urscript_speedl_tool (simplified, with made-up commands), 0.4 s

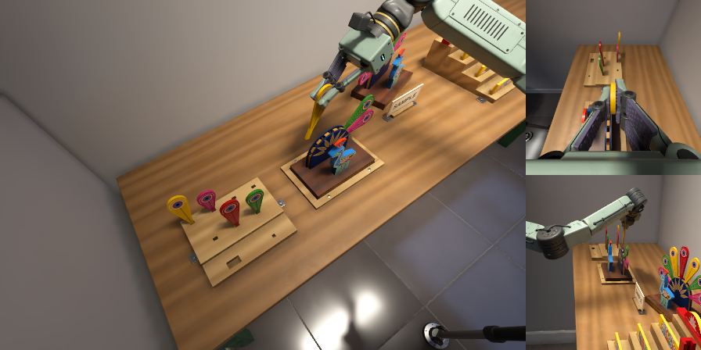R 94 362 432, -69 58 -44, -54 0 84, 5. Base. Camera 602, -8 83 56, 100 9 0

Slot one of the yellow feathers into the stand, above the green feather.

speedl(in_tool([-0.109, -0.023, -0.169, 0.01, 0.13, -0.02]), a=5)
rq_move(255)
set_base([0.000, 0.000, 0.000])
